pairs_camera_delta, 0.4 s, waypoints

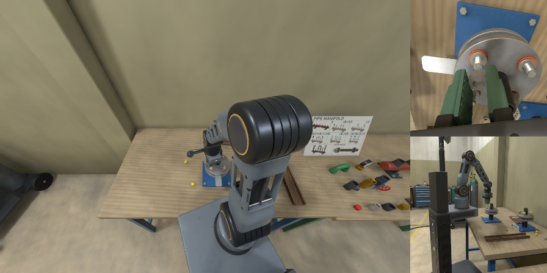R 31 131 692, -1 68 74, -33 -70 64, 18. Base. Head -21 48. Camera 1610, 0 -67 -74

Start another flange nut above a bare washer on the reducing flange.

position x=+3 y=+6 z=+6 rotation rx=+0.0 ry=-2.0 rz=-2.3 grip=-18 | base forward=+0 left=+0 turn_left=+0.1
